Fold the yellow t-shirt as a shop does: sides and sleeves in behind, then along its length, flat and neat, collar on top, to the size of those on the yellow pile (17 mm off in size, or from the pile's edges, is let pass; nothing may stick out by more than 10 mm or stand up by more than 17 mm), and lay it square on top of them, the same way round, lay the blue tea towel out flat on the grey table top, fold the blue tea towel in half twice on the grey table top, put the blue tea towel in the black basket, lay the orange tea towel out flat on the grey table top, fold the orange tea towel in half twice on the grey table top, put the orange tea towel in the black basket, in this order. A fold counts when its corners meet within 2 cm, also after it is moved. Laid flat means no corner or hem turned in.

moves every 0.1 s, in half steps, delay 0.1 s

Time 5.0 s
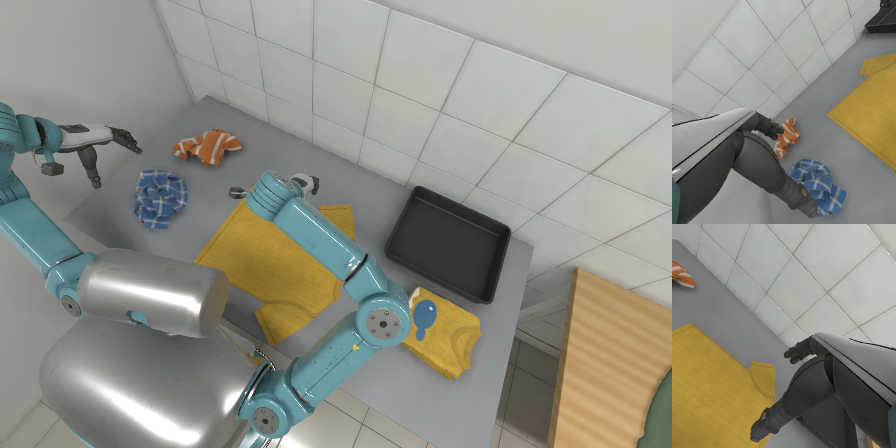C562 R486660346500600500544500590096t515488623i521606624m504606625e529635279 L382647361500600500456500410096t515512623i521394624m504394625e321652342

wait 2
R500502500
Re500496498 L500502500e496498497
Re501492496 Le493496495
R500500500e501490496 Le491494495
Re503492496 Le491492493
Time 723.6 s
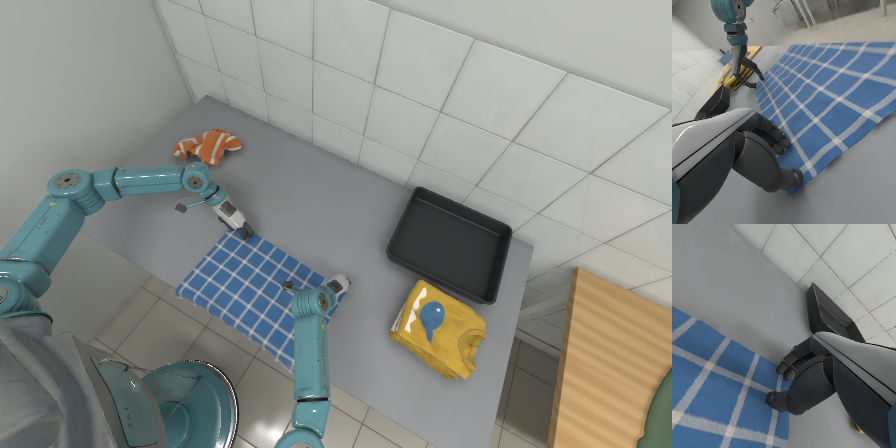C562 R512724311499600499572501570028t515524624i521568625m504567625e494668221 L435724359500600500414500551035t515478624i521428626m504428625e348671355

R509508522i500503501 L504510515502496502500
R509508522498496500500m500504501 L502508514
R509508524i500504501 L502508514500496502500
R511508524500496502500 L504508515
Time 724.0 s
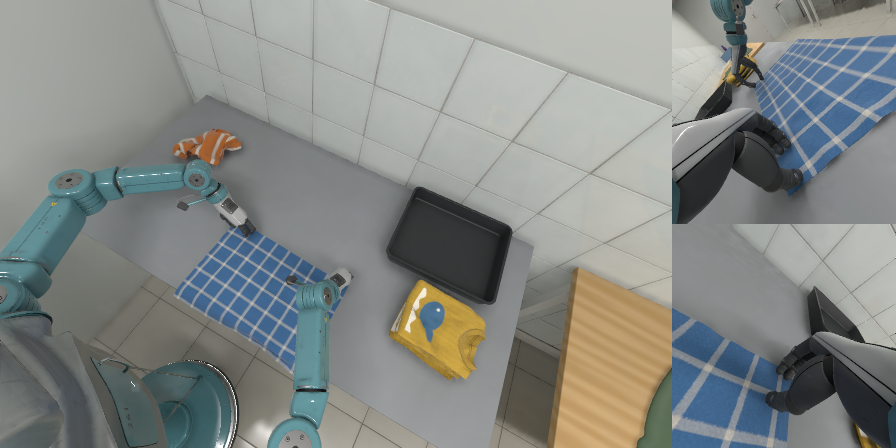C562 R514724316499600499570501572029t515524624i521567625m504569625e492669225 L436724362499600501413499549035t515478624i521428626m504428626e349671355

R511508522i501505501m500503501 L504510515502498502500
R511508522 L504508515502496502500
R509508522498496500500 L502508514
R509508524 L504510515502496502500
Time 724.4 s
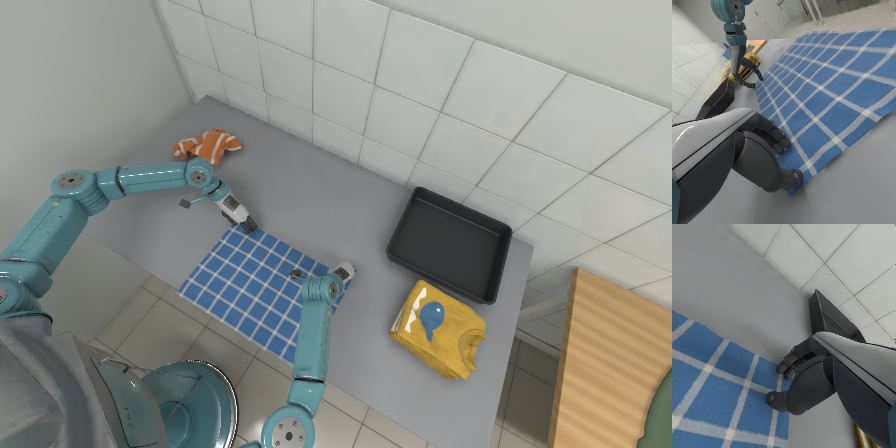C562 R516724320499600499569501573030t515524624i521569626m504570625e489669230 L437724364499600500412499547035t515478624i521428626m504428625e350671355

R509508524 L504508515i499500500
R509510522500498502500 L502508514500498502500
R509508520500496500500i500503500 L502510512500496502500
R506508515 L503508508
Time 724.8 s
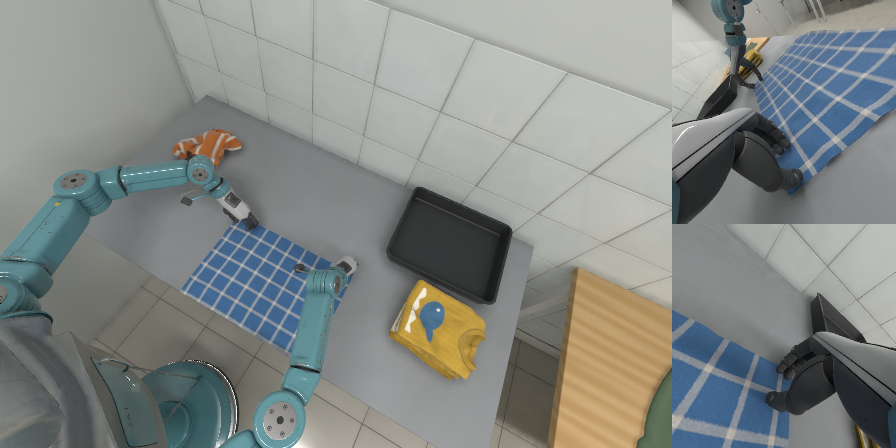C562 R518724324499600499567501574031t515524624i521569626m504570625e484669236 L437724367499600500411499546035t515478624i521428626m504428625e352671355

R505508509 L501510506m499499500
R501508504498498502500
Rm500501501 L499510504
R500508502 Li501500500
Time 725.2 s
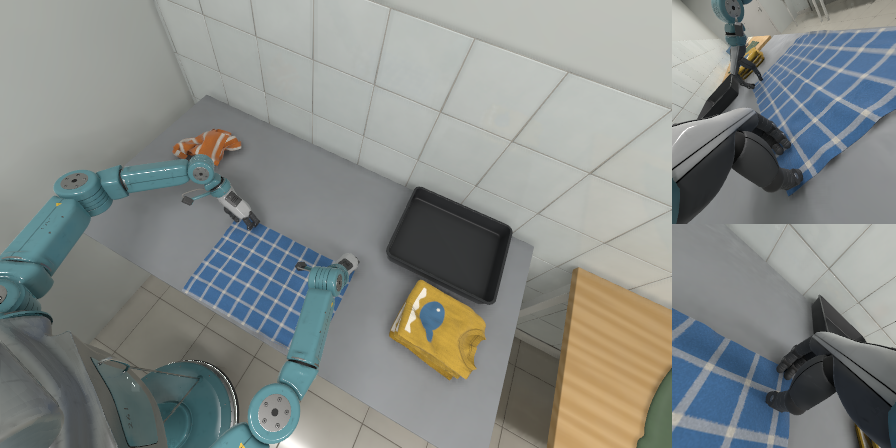C562 R519724326499600499566501575031t515524624i521570625m504570625e481669239 L438724367499600500410499545035t515478624i521428625m504428625e352671355

hold
Ri500501501
R498504502t500497500i500504501m500505501 L498506502t500501500i500499500m500499500
R498496500500496502500i500505500m500506500 L498500502
R494480499500492502500i500505500 L498488502m501499500
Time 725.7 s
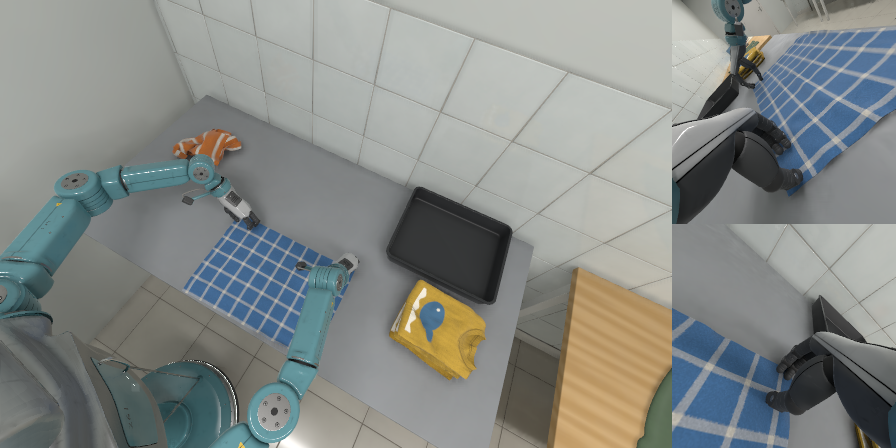C562 R519724327499600499566501575031t515524624i521571626m504570626e481669240 L438724368499600500410499544035t515478624i521428625m504428625e352671355

R490458497500486500500 L498472502502500502500
R483448493498480500500i500499500m500499500 L498468502
R477454491500474502500i500497500m500498500 L498476500m500501500
R471462488500470502500 L500484500
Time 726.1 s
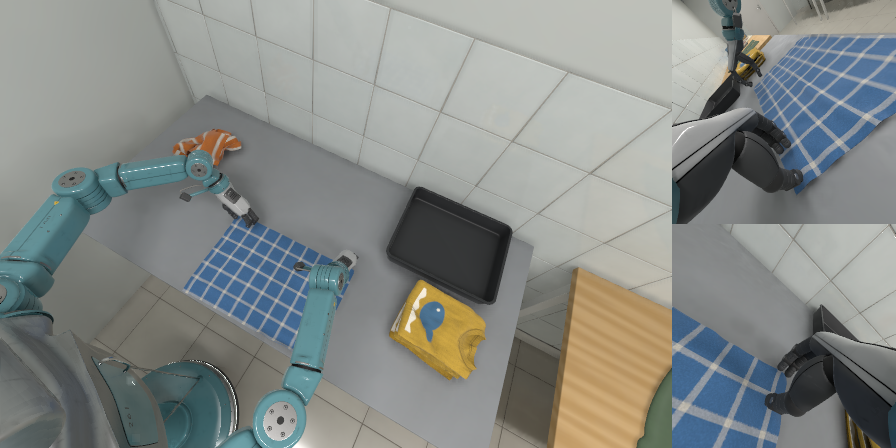C562 R516717326499600498558502581038t515521624i521575626m504575625e485666236 L437719368498600501410498544037t515479624i521427625m504427625e352669356

R466466483500468500500 L500486500
R460468480500468500500m500499500 L498488502
R457472477500468500500 L498490502
R451476475500468502500e521490465 L500492502
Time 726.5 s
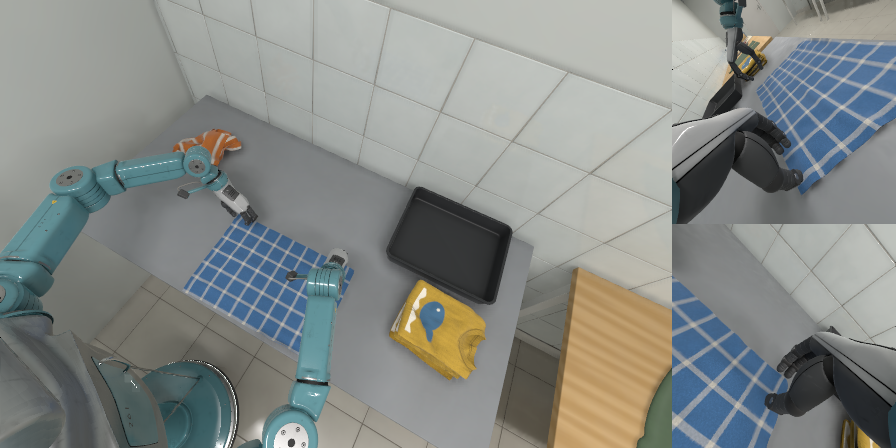C562 R509709322500600498538502592036t515521624i521572626m504573625e490664229 L437716368498600501410498544036t515479624i521427625m504428625e352668356

R448480470498468502500 L500494500
R444484467498470502500 L500494500
R442488467500472502500
R450494472500476500500
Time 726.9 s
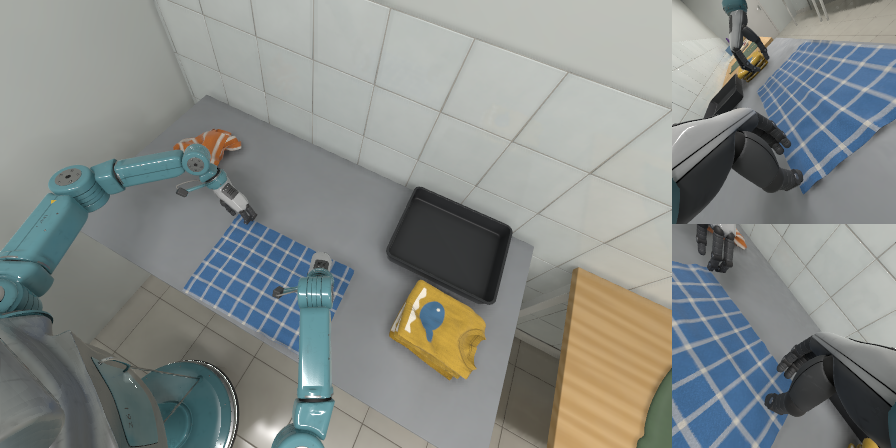C562 R498704316500600498516502599036t515521624i521572626m504572625e494663221 L437715368498600501410498544036t515479624i521427625m504428625e352667356

R464498481500484500500 L498500500
R481500489500492502500
L500500500
hold
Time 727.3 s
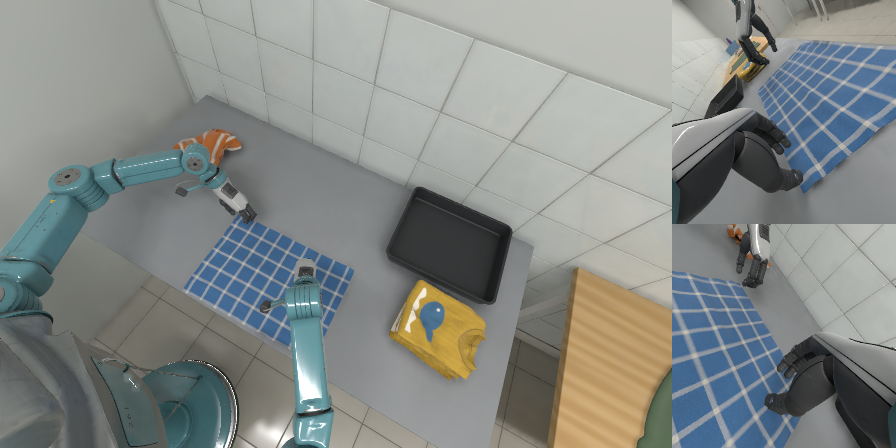C562 R490703312500600498503502600036t515521624i521572626m504572625e496664217 L436714368498600501410498544036t515479624i521427625m504428625e351667356

hold
hold
R494500499500498500500
R488500498500494500500
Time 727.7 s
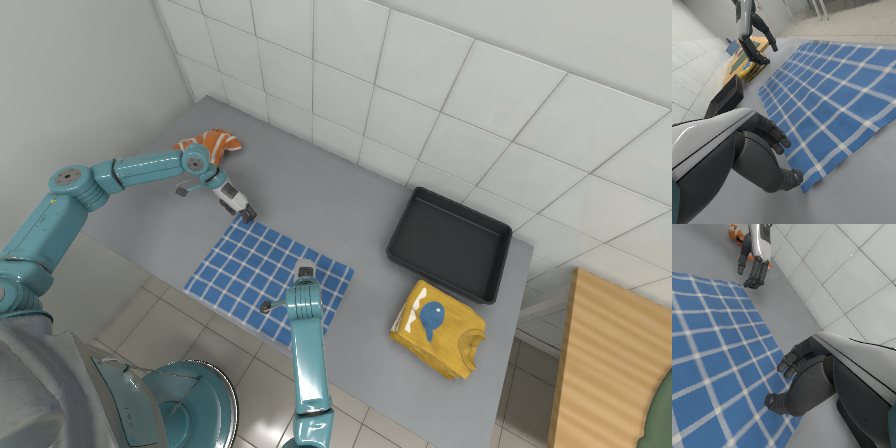C562 R490703312500600498503502600036t515521624i521572626m504572625e496664217 L437714368498600501410498544036t515479624i521427625m504428625e351667356

R476500496500488500500
R463500492500484500500
R447502490500478500500 L500500498
R437502489500474500500e500500500
